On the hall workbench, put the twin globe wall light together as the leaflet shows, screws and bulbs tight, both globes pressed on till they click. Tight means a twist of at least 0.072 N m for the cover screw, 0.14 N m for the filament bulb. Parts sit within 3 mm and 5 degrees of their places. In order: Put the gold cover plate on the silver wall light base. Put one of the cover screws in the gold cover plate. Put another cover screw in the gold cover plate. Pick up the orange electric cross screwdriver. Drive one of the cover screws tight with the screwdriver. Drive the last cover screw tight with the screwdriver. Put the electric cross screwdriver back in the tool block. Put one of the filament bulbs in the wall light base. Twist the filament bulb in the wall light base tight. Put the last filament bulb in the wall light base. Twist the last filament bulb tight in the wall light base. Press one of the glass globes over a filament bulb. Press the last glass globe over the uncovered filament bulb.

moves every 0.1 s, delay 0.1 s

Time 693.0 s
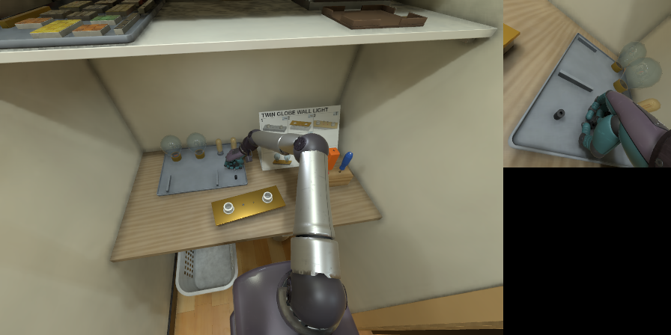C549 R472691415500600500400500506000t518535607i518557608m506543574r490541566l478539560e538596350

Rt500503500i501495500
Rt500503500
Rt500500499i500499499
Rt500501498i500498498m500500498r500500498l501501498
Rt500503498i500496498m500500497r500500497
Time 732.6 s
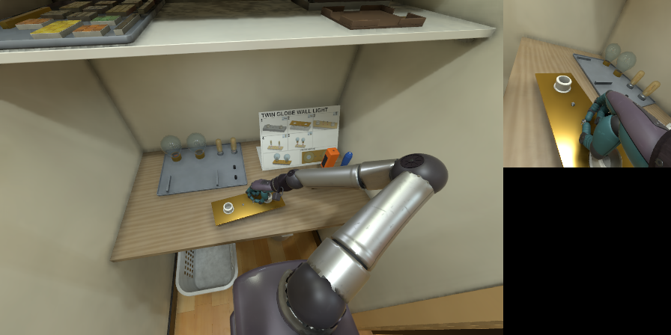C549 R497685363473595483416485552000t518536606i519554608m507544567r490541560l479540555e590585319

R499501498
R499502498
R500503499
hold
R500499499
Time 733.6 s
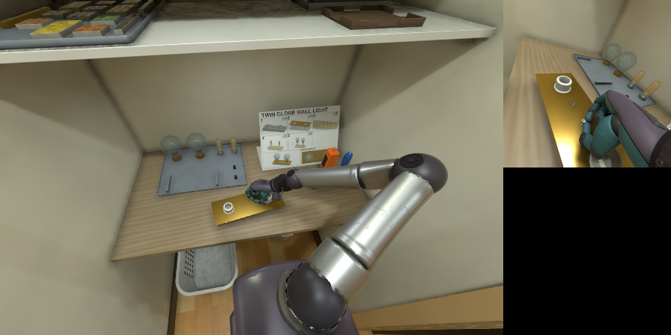C549 R497685363473595483416485552000t518536606i519554608m507544568r490541560l479540555e590585319

R501499499
hold
R502499499
R502499499
Rt500501500
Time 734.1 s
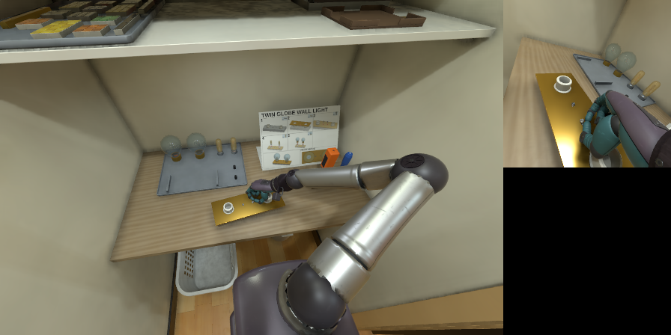C549 R497685363473595483416485552000t518538605i519552607m507544568r490541560l479540555e590585319

Ri500498499
hold
Rt500501500
Rt500502499i501498499
R500498499t500502500i500499500
R500492499502500498500t500498500i500503500m499500502r500499501l500500501
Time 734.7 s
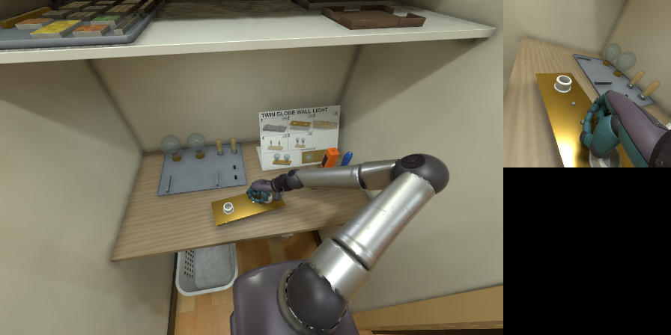C549 R498685363473595483416485552000t518539605i520551607m507544568r490541560l479540555e590585318

R499487498504500496500t500493503i499509501m499500505r500500502l500500502
R497487496509501491500t499492502i498512501m500500505r499501504
R495491494514502486500t499493502m500500505r499501503l500500502
R494496493518502482500t500497499m500500502r500500502
R493498492520502480500t500499499m500500501r500499501l500500502
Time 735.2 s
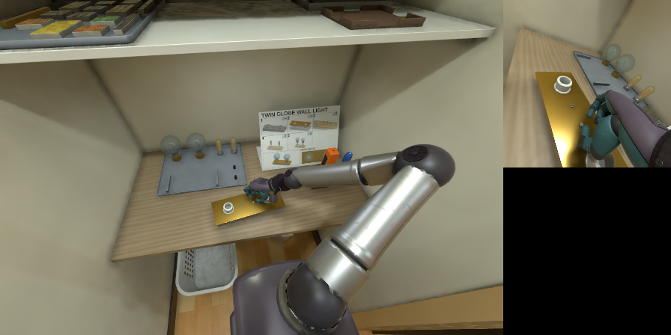C549 R497682362482598493415488551007t517531608i518563608m506543574r490542564l479540557e586577317

R494498492520502479500r500499501
R494498492520503480500r500499501l500499501
R495497493518503481500r500499501
R496497494516502485500
R498497496511501489500l501500501
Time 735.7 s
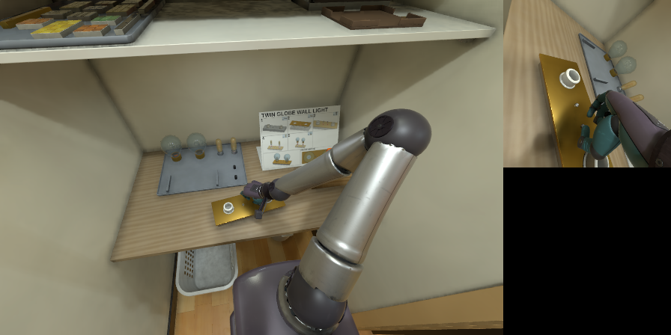C549 R496681360509598518415498552008t517530607i518564608m506543574r490540566l478539559e562557320

hold
hold
hold
hold
hold
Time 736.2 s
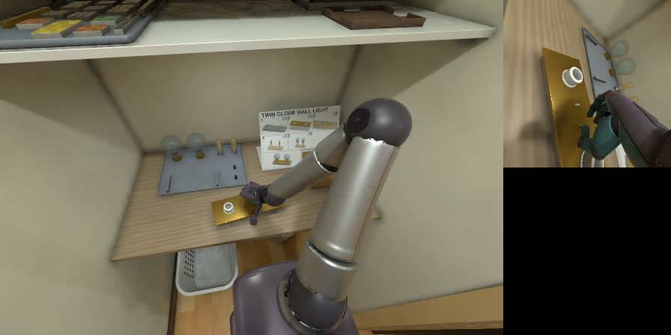C549 R496681360516596525415500553008t517530607i518564608m506543574r490540566l479539560e551552320

hold
R501503500
R503507500
R504509501
R504510501
R503507500
hold
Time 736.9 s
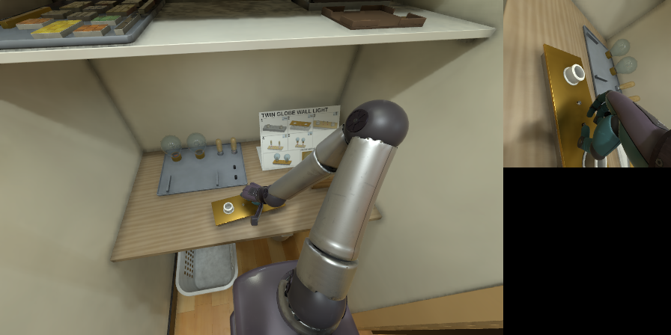C549 R497683361516596525415500553008t517530607i518564608m506543574r490540566l479539560e552554322

hold
hold
hold
Rt500505500i501494500
hold
Ri501494500
